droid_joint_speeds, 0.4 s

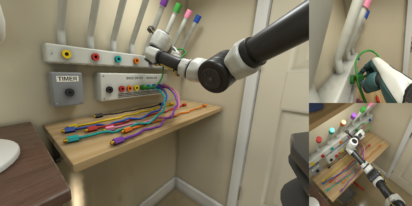R joints 53 39 56 -40 -73 114, 534 -742 1037, 48 -64 -60, -57 -75 34, 0, tips 6 41 121, 16 64 127, 6 45 63, -10 43 56, -22 42 51. Torso joints 255. Base. Camera 239 68 979, 40 -89 -20, -91 -41 3

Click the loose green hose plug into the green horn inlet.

[-0.50, 0.32, 0.57, 0.60, 0.14, -0.16, 1.00, -0.005, -0.030, 0.020, -0.007, 0.027, 0.023, 0.000, 0.000, 0.000, 0.000, 0.000, 0.000, 0.000, 0.000, 0.000, 0.000, 0.000, 0.000, 0.000]
